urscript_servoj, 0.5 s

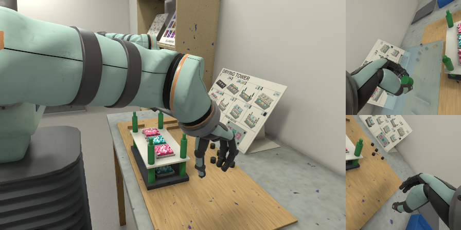R joints 98 117 -98 121 104 -47 29, 432 -425 209, 0 0 -100, 99 16 0, 36, tips 12 15 105, 20 64 106, 6 64 105. L joints 89 61 -69 105 96 -68 50, 544 99 215, 0 0 -100, -79 61 0, 16, tips 13 -24 104, 20 -53 105, 5 -53 105. Torso joints 230. Base. Camera 228 -714 450, 35 86 -37, 93 -37 3
servoj([1.7060, 2.0439, -1.7110, 2.1040, 1.8193, -0.8253, 0.5046]) # right
rq_move(140) # right
set_thumb([0.012, 0.015, 0.105]) # right
set_index([0.020, 0.064, 0.106]) # right
set_middle([0.006, 0.064, 0.105]) # right
servoj([1.5595, 1.0585, -1.2128, 1.8307, 1.6726, -1.1855, 0.8679]) # left
rq_move(204) # left
set_thumb([0.013, -0.024, 0.104]) # left
set_index([0.020, -0.053, 0.105]) # left
set_middle([0.005, -0.053, 0.105]) # left
set_torso([0.230])
set_base([0.000, 0.000, 0.0000])

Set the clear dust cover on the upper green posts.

servoj([1.7060, 2.0444, -1.7111, 2.1041, 1.8197, -0.8246, 0.5037]) # right
rq_move(139) # right
servoj([1.6930, 0.9032, -1.2604, 1.9385, 1.6176, -1.3030, 1.2187]) # left
rq_move(250) # left
set_thumb([0.014, -0.041, 0.098]) # left
set_index([0.018, -0.044, 0.102]) # left
set_middle([0.005, -0.046, 0.102]) # left
set_base([0.000, 0.000, 0.0002])
